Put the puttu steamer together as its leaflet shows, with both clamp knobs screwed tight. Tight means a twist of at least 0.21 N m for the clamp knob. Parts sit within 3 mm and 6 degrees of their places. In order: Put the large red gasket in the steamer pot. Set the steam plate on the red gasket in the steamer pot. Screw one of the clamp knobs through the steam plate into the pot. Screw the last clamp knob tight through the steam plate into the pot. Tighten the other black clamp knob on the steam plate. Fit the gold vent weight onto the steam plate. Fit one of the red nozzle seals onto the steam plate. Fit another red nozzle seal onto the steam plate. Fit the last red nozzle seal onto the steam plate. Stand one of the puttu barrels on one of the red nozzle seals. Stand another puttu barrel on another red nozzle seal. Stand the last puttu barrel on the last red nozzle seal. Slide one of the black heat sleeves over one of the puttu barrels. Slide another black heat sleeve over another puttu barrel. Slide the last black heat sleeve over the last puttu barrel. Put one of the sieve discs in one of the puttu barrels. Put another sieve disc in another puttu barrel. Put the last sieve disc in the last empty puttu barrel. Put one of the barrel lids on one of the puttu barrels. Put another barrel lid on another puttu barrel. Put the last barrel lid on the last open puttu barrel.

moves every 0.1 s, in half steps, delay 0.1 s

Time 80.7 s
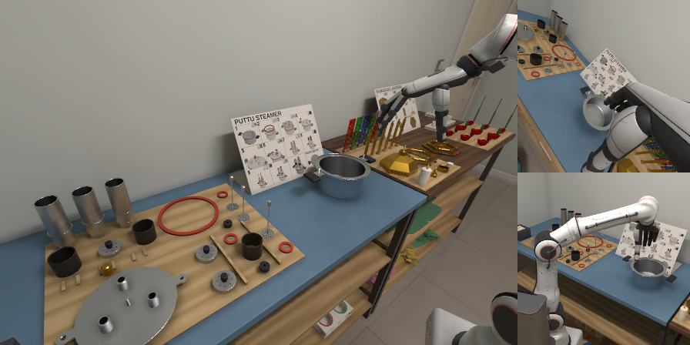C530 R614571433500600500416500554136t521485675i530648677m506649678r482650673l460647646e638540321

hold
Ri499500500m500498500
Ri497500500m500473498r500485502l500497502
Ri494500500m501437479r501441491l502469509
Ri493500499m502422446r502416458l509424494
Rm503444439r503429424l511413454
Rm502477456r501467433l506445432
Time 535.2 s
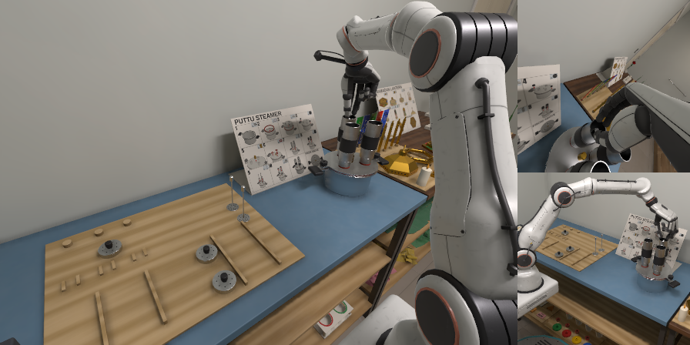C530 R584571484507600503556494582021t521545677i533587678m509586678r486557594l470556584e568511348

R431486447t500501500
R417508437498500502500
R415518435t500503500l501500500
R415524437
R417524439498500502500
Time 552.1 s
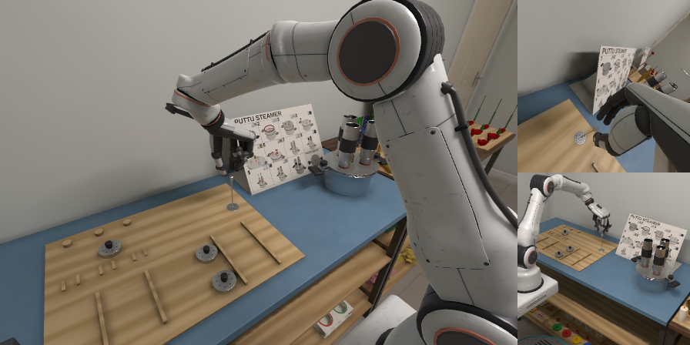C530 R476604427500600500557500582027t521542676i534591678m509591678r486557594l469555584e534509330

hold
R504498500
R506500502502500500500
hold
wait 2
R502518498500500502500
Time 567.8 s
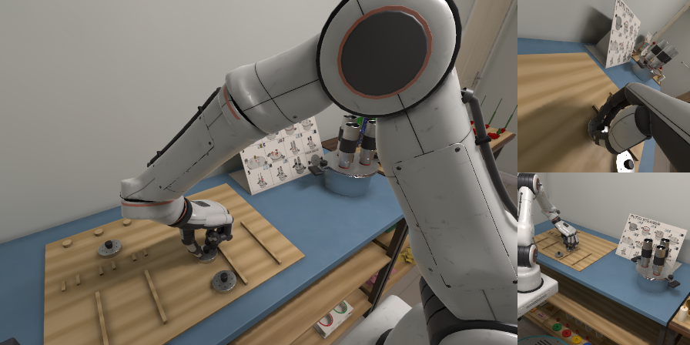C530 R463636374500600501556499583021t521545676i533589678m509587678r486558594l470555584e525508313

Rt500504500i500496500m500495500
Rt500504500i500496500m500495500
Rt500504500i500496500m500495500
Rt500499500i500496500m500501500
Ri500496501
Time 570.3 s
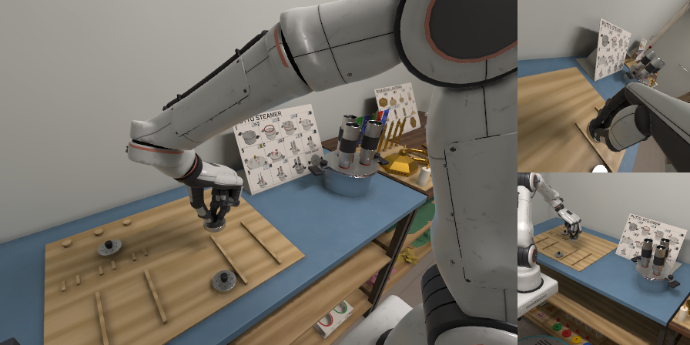C530 R471611381500600500556500583008t521551676i533578678m509581678r485560580l469559572e541500310

R571454563t501511497i499496498
R573460563502500498500m500493497
R573464563
R575466565
R573466565502502496500
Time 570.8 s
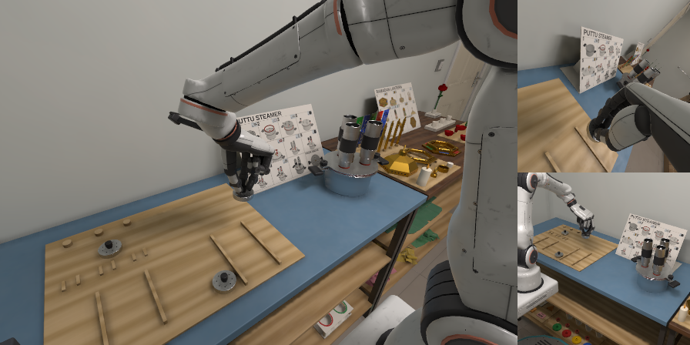C530 R490599398501600500556500583007t522551676i533578677m509581678r486561580l469559572e553497309

R573466565
R573468565
R573466565504500498500
R573464563
R573466563
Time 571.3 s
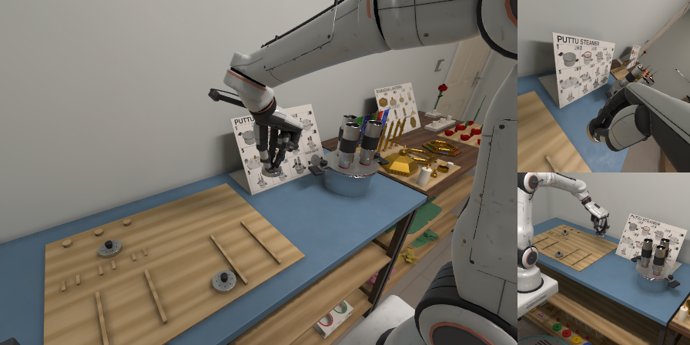C530 R510590416502600500556499583007t522551676i533578677m509581678r486561580l469559572e558496310

R573466565
R571466565
R571464565504500496500
R573466565
R573466565
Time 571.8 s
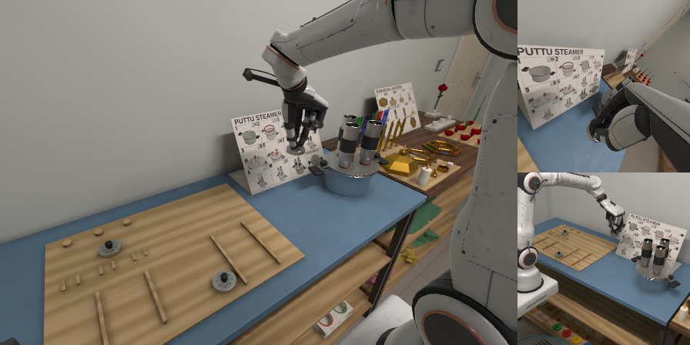C530 R530581434503600501556498583007t522551676i533578677m509581678r486561580l469559572e561497313

R573466565
R571466563
R571466565
R573464565502500496500
R573466563
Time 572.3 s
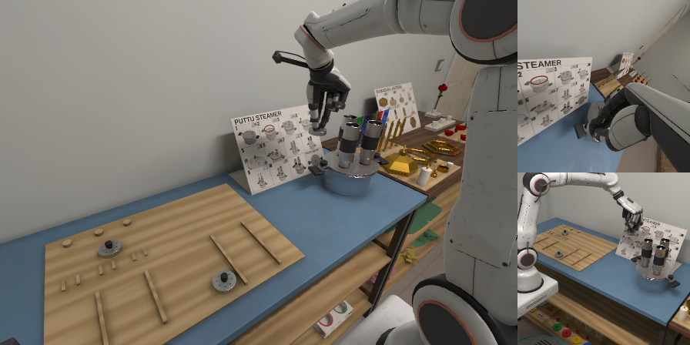C530 R549572452503600501556498583007t522551676i533578677m509581678r486561580l469559572e562499322

R571466563t499511497i499497499
R571466563
R573464565504502498500
R571468563
R569472561
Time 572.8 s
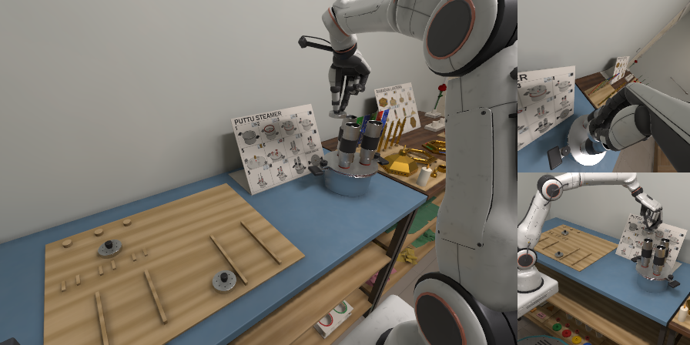C530 R569563470505600500556497583007t521552676i533578677m509582678r486561580l469559572e565505337

R563484557
R555502549
R540520534
R518534514504500498500
R502530502
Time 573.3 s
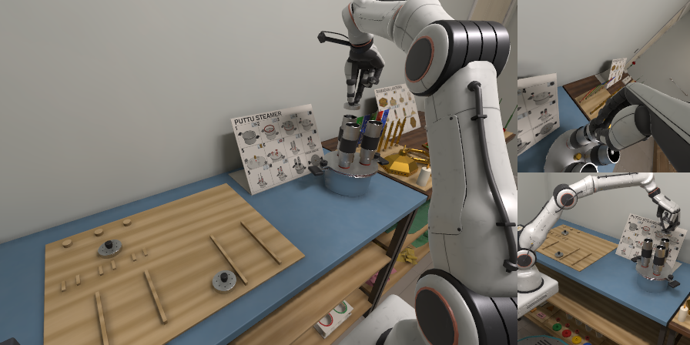C530 R585561485505600500556497582007t521552676i533578677m509582678r486561580l469559572e569514352

hold
R498500496502500500500
Rt500506498i500499500m500494497
hold
hold
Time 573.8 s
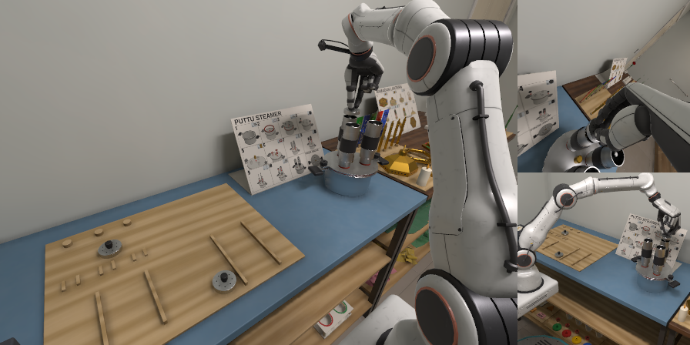C530 R586566486506600502556495583007t521552676i533579677m509582678r486561580l469559572e569513351

hold
R498498494
hold
R498496494
hold
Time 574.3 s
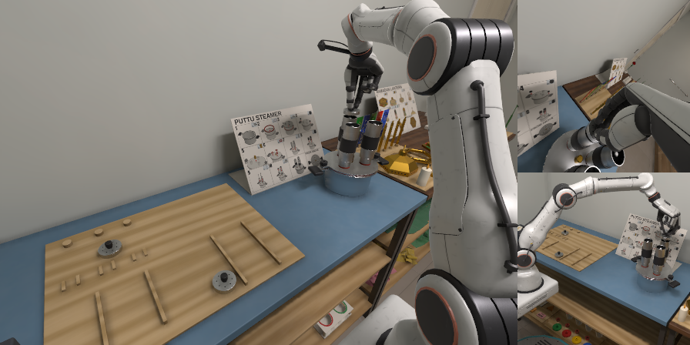C530 R586566485506600502556495583008t521551676i533579678m509581678r486561580l469559572e569513350

hold
R500504496500500502500
R500512496
R502512496502500502500
R500508496
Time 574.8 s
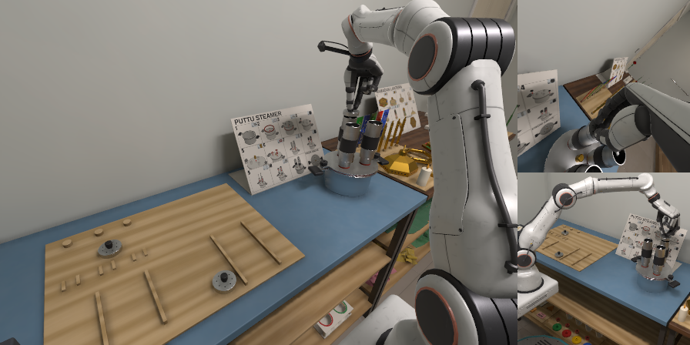C530 R585567485505600502556496583008t521551676i533579678m509581678r486561580l469559572e569513350

R500504496
R500506496
R500508496
R500510496
hold
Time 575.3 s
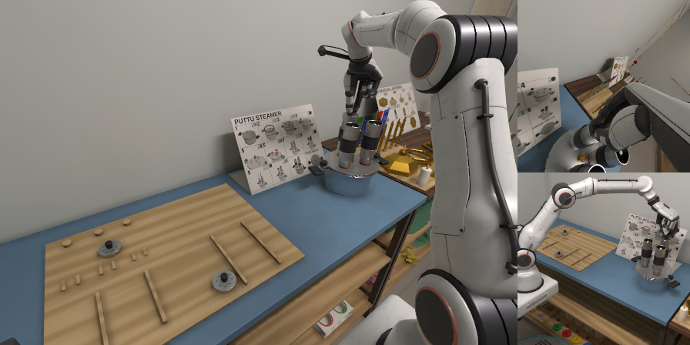C530 R585570485504600503556495583008t521551676i533579678m509581678r486561580l469559572e569512349

hold
R500496498
hold
Rt500506499m499496498
Rt500502500i500499500m500498500
Rt500499500i500501500m500501500
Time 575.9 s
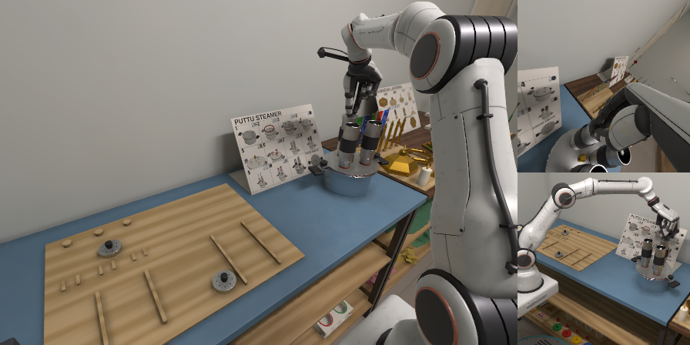C530 R585571485504600503556495583008t521551676i533579678m509581678r486561580l469559572e569512349

Rt500499500i500502500
Rt500498500i500503500m500502500
Rt500498500i500503500m500503500
Rt500495500i500506500m500505500r500499502l500499502
Rt500497500i500506500r500498506
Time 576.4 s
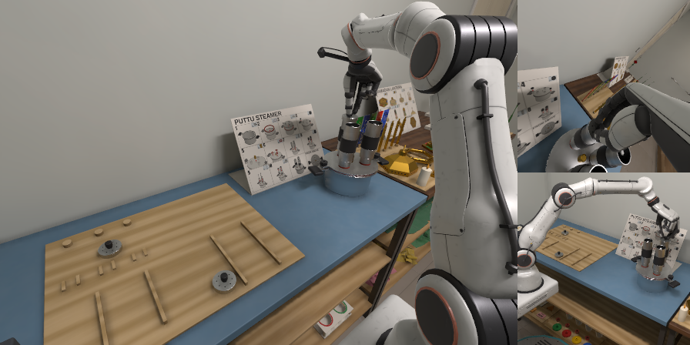C530 R585571485504600503556495583013t521548677i534582678m509584678r486561580l469559572e569512349

Rt500498500r500498505l501497507
Rr500498509l501499504
R500494496t500498500i500502500m500502500l501498508
R498468492t500497500i500504500m500503500r500499506
R492444484t500497500i500503500l501499505
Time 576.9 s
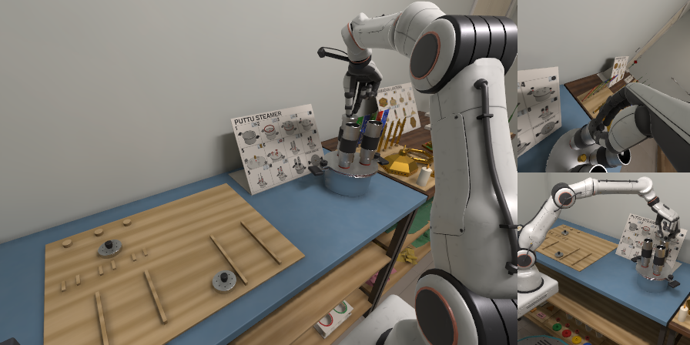C530 R585571485504600503556495583022t521545677i534588678m509588678r486557590l469557579e569512349

R470452460r500500503
R447480435
R437504419
R435518415498500500500
R435526417
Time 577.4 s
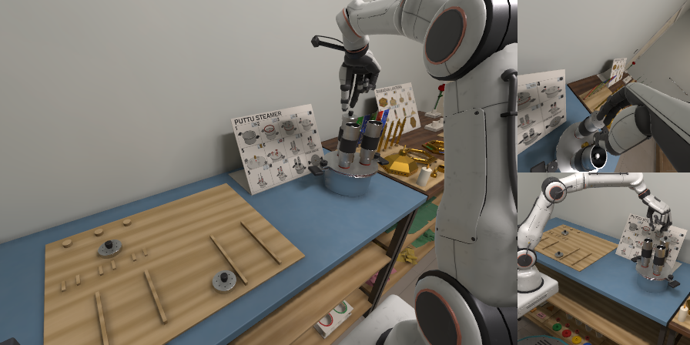C530 R576563473504600504556495583027t521542677i534591678m509591678r486557594l470556584e567504337

R435528417
R435528417
R435528419496500502500
R437528419
R437530419
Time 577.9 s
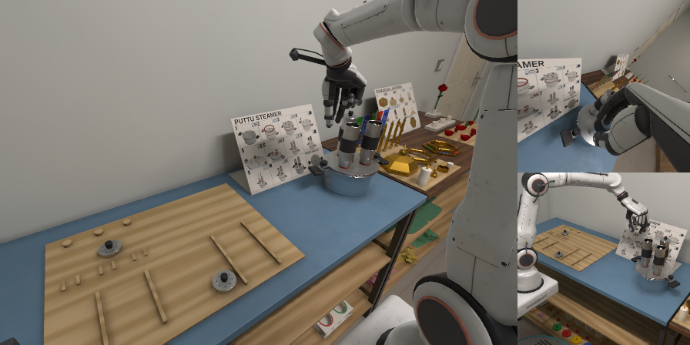C530 R558571451504600504556495582027t521542677i534591678m509591678r486557594l470556584e565497318

R435530417
R435528419496500502500
R437528417
R437530417
R437528419
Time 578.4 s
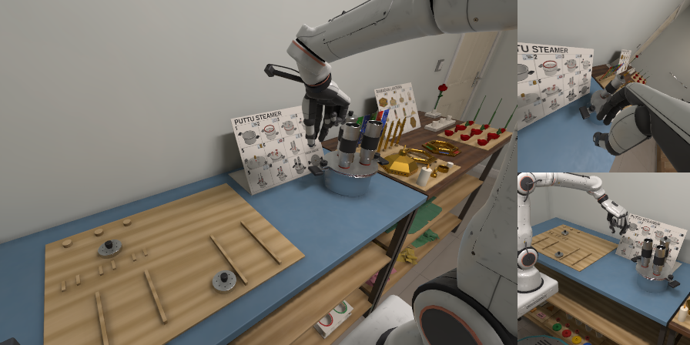C530 R540578429504600503556495582027t521542677i534591678m509591678r486557594l470556584e566495304

R437528421496500502500
R435530419496500504500
R437530421
R435530419
R437528421496498502500
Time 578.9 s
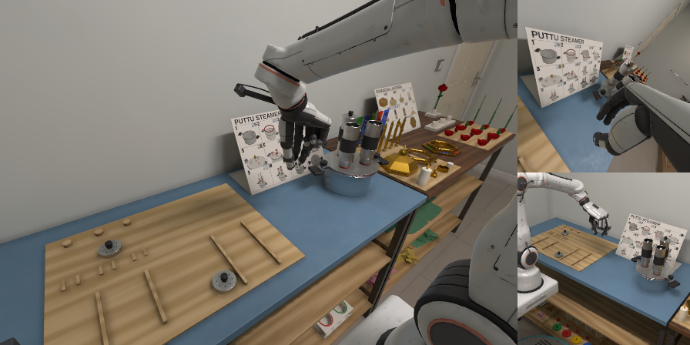C530 R523586407503600503557496582027t521542677i534591678m509591678r486557594l470556584e569494297

R435528419
R437530419494500502500
R435530419
R437530421
R435532419496500504500
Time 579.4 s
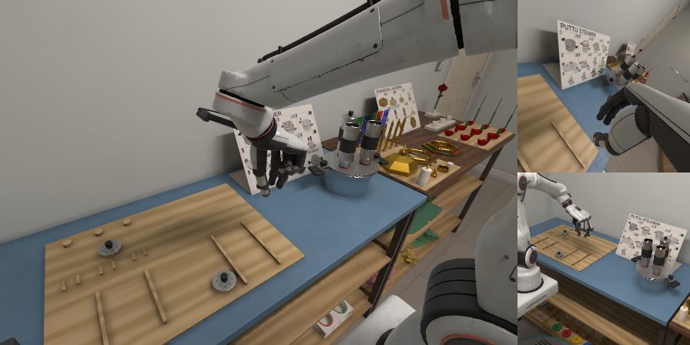C530 R505594385502600502556497582027t521542677i534591678m509591678r486557594l470556584e569494297

R437534421
R439536423
R439542425
R443550431
R451558437
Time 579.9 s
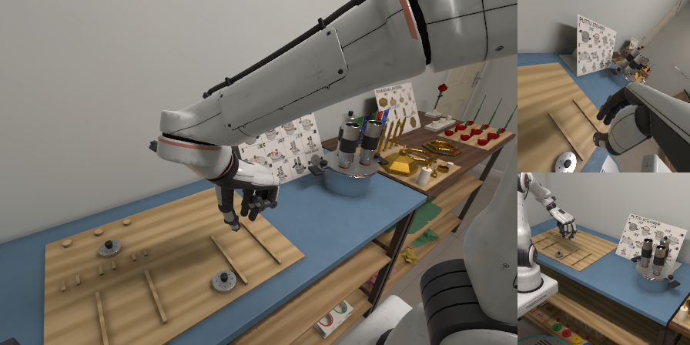C530 R488603363501600502557497582027t521542677i534591678m509591678r486557594l470556584e560495299

R461564450
R474564466
R488558484
R496548494
R502526498
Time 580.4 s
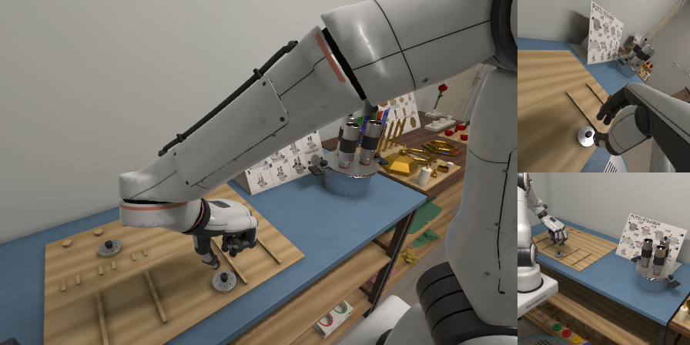C530 R478620352501600502557498582027t521542677i534591678m509591678r486557594l470556584e547498301

hold
R502498500498500502500
hold
R502502502
R502520502500498502500
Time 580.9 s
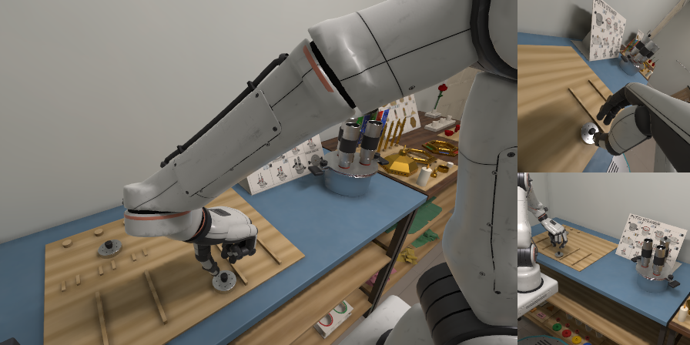C530 R478623351500600500557499582027t521542677i534591678m509591678r486557594l470556584e545498302

R502538502
R502544502
R502540502
R504532500
R504522500
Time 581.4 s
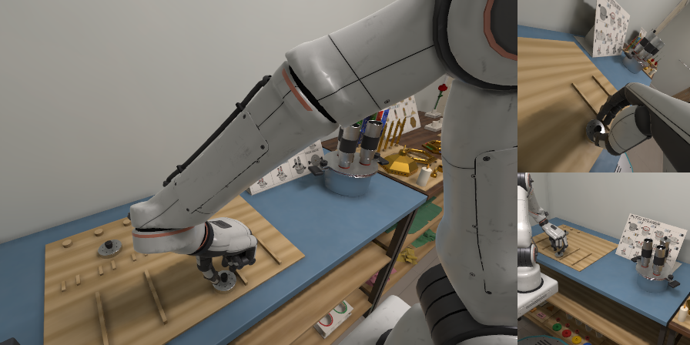C530 R478633352500600500556500583027t521542677i534591678m509591678r486557594l470556584e540500303

R502510500
hold
hold
Rt500504500i500498500m500497500
Rt500506500i500496500m500494500
Ri500496500
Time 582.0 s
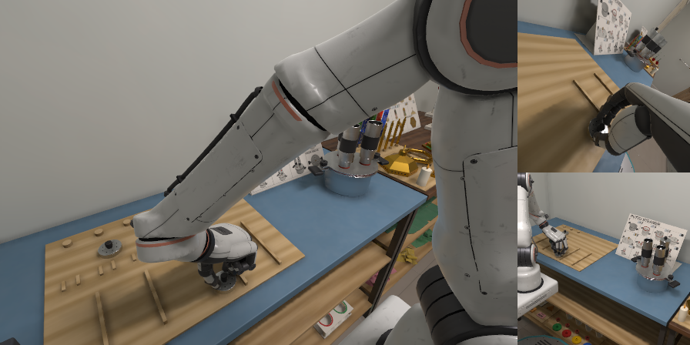C530 R478636352500600500556500583027t521543677i534591678m509590678r486557594l470556584e538501303

Rt500505500i500496500m500494500
Rt500505500i500496500m500494500
Rt500505500i500496500m500494500
Rt500500499i500495500m500499499
Rt500500499i500495500
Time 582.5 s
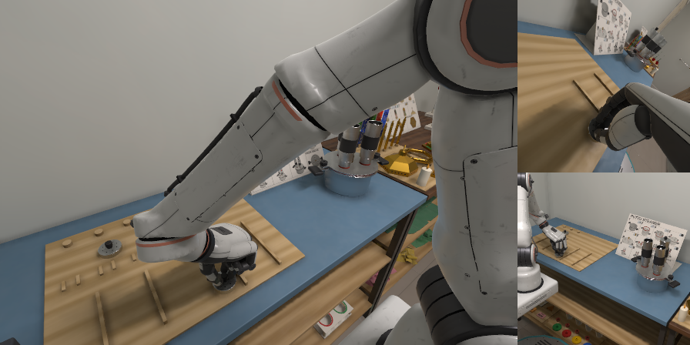C530 R478636352500600500556500583012t521550677i534584678m509582679r486557594l470556584e538501303

Ri500495500
Ri500495500
Rt500502500i500499500m500499500
Rt501508498i499498499m499497499r500500497l500500498
Rt502512497i499497498m499495498r500500496l501500496
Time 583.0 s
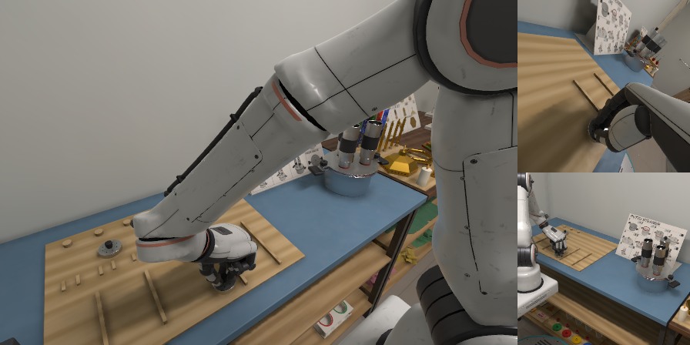C530 R478636352500600500556500583010t521549677i534578679m509582678r486557594l470556584e538501303

Rt501512497i499495498m499494498r500500496l501501496
R502496500t501509497r500500496l501501496
R502482500t500507498i499496498m500495498r500500496l501501496
R502466500i499496499r500500496
R502454500498500500500i499497499r500501496l500501497
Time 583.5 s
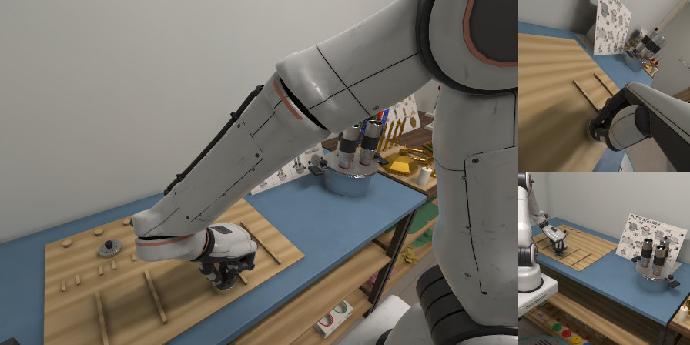C530 R478634351500600500556500583007t521552676i534578678m508581678r486557588l470557579e539500303

R504454500r500501496l500501497
R504470502
Rt500509497i499496498m500495498r499501497l500501497
Rt500508498i499496499r499501497
Rt500507498i499497499m500496498r499502498l500501498
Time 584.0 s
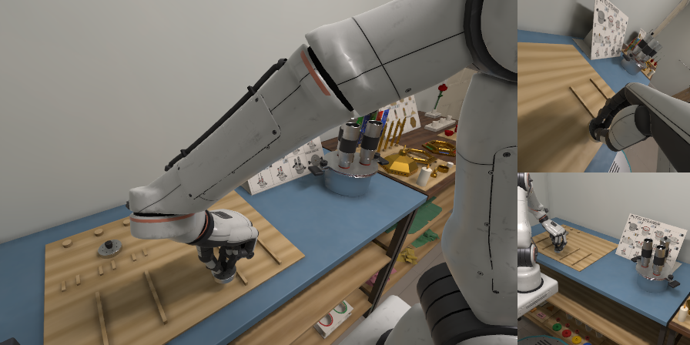C530 R478626352500600500556501583007t521551676i534578678m508581678r486558582l470558574e544498302

R502498500r500502498l500501499
Rr500502499
R502498502
hold
R504498502
hold
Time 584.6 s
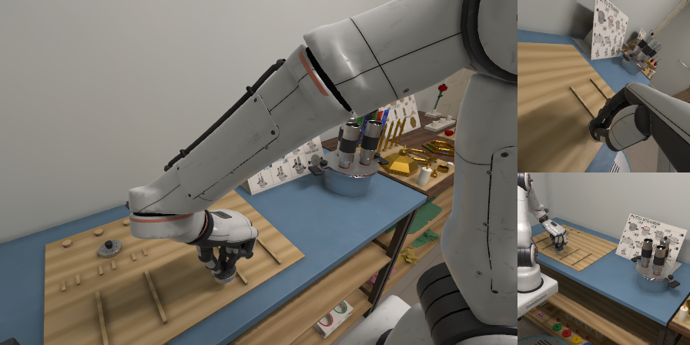C530 R478626352500600500556500583007t521551676i533578678m509581678r486560580l469560572e544498302

hold
hold
R520482518
R540466536
R557458551
R565458559t500508497i499496498m500495498r499501499
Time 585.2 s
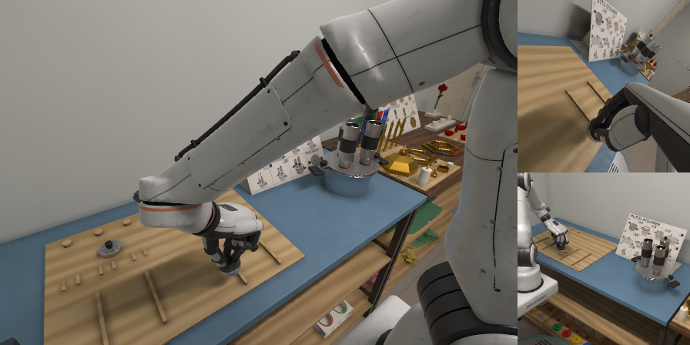C530 R483622356500600499556501583007t521551676i533578678m509581678r486560580l469560572e549497302

R571458563t500510497
R573456565502500498500t500511497i499495499m500494498
R573454565i499495499
R571454565
R571456565
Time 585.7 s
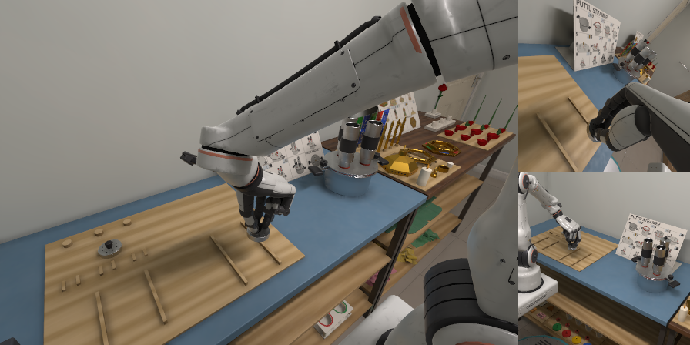C530 R501611373499600499556502583007t521552676i534578678m509582678r485561579l469560572e565495298

R573456567504502496500
R573456567
R571456565
R571456565
R571454567
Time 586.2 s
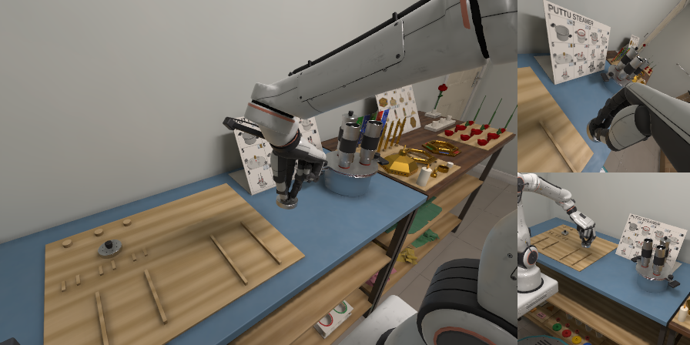C530 R520599391500600499556501583007t521552676i534578678m509582678r485561579l469560572e573495293

R571456565504500496500
R573454567
R571456565
R571456565
R571454567
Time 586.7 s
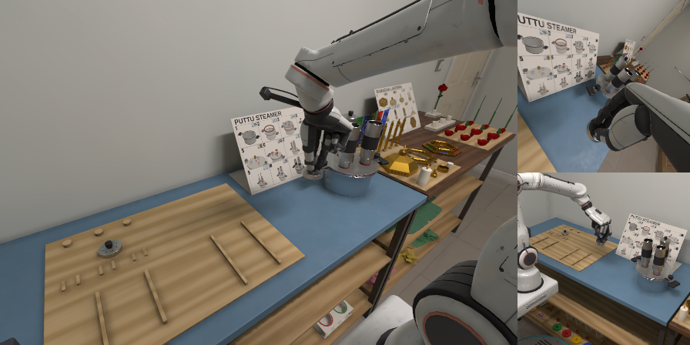C530 R539587409501600499556500583007t521552676i534578678m509582678r485561579l469560572e572495291

R571454567
R571454567
R571456565504500496500
R571456565
R571456565
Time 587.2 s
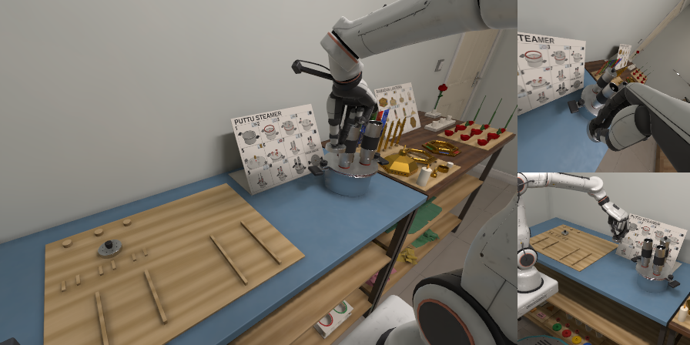C530 R559575427501600500556499583007t521552676i534578678m509582678r485561579l469560572e569494298

R571456567
R569456567
R569454565
R571454565504502498500
R573458567
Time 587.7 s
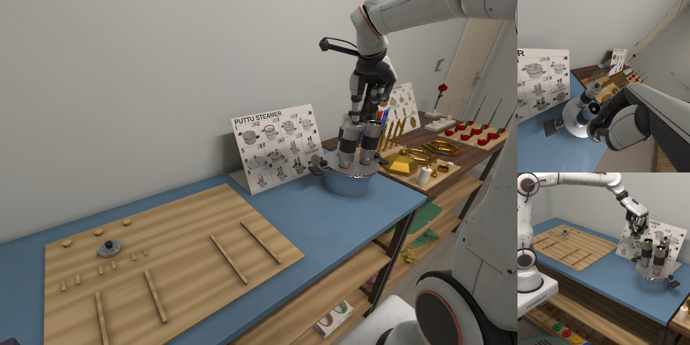C530 R578563445502600500556499583007t521552676i534578678m509582678r485561579l469560572e569496311

R573466567
R573476567
R571488565
R557512553504500498500
R540536538t499510497m500493497
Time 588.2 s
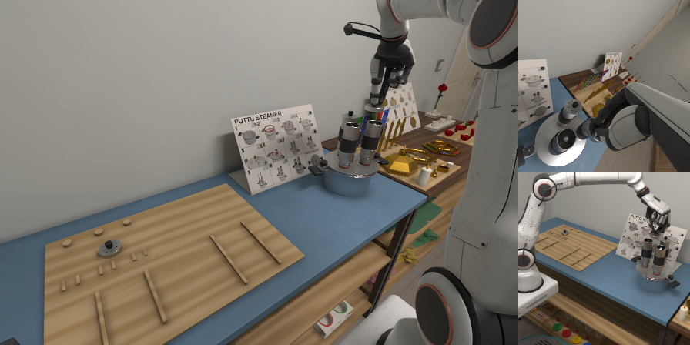C530 R598555464502600500556499583007t521552676i534578678m509582678r485561579l469560572e573501330

R520546518
R506542506
R498524498
R498508496
hold
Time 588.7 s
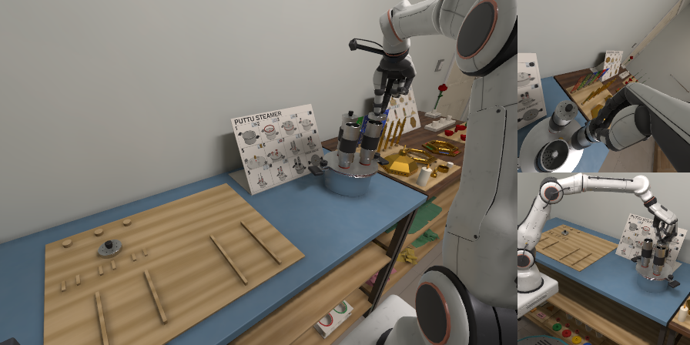C530 R604565470503600501556497583007t521552676i534578678m509582678r485561579l469560572e575504335

Rt499506498i499497498m500495497
hold
Ri499497499
R498496496m500495498
R498496494
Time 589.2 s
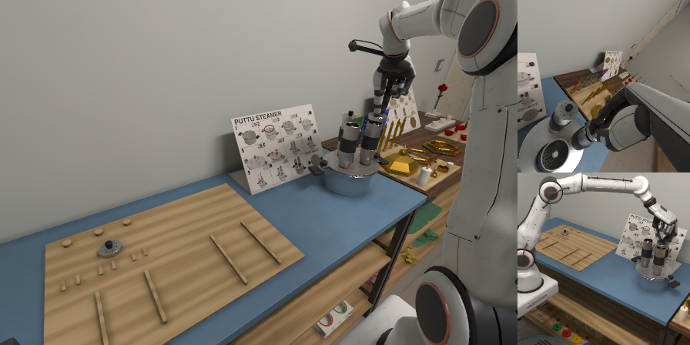C530 R604566469503600502556497583008t520551676i533578677m509581677r485561579l469560572e575504335

hold
hold
hold
R498506498
R498514498
R500516498
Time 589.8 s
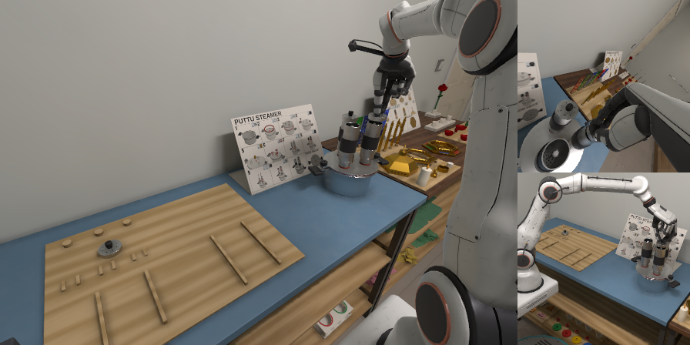C530 R603566469503600502556497583008t520551676i533578678m509582678r485561579l469560572e574503334

R500510496500500498500
R500508496
R498506498t501508498i500498499
R500510498
R500512498
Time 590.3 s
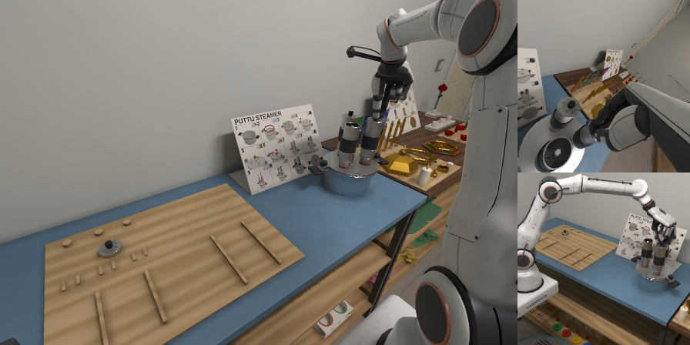C530 R603570469504600502556496583008t520551676i533578678m509582678r485561579l469560572e574503335

hold
R500500496
hold
hold
Rt500505498m499496498
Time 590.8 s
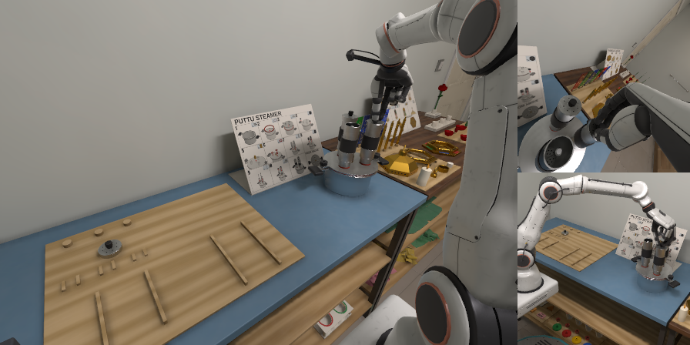C530 R603572469504600502556496583007t521551676i534578678m509582678r485561579l469560572e574503335

Rt500502500i500499500m500499500
Rt500499500i500501500m500501500
Rt500499500i500502500m501502500
Rt500498500i500502500m500502500
Rt500498500i500503500m500502500
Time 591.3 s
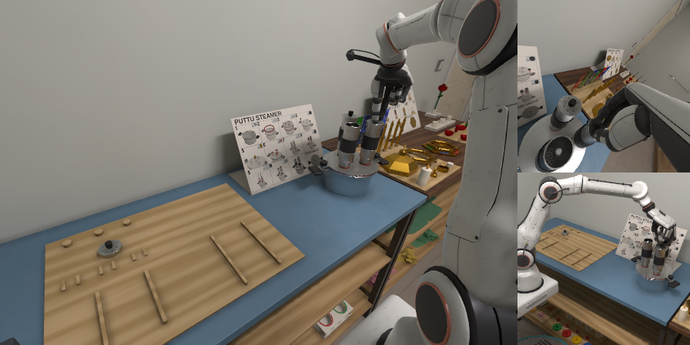C530 R603572469504600502556496583011t521549676i534580678m510584678r485561579l469560572e574503335

Rt500495500i500507500m500505500r500499502l500499502
Rt501496500i500507500m500504500
Rr500497509l501497507
Rr500498506l502496506
R498494498t500498500i500503500m499502500l501498507
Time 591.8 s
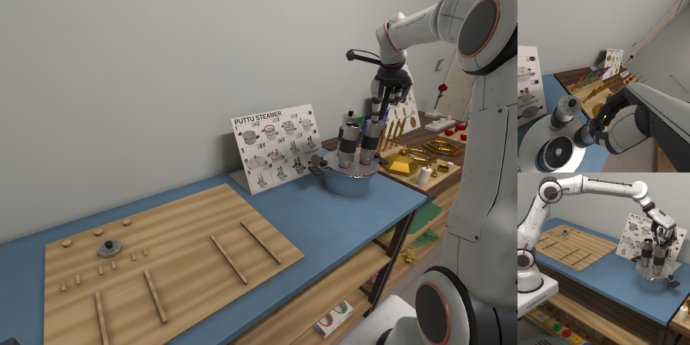C530 R603571469504600502556496583022t521545677i534587678m509588678r485558585l469557577e574503335

R496470496t500497500i500504500m500503500r500500503l501499506
R488446492l500501504
R458448479500498500500m500501500r500500503l501500503
R428472465r500500503
R409496459500498500500r500500503
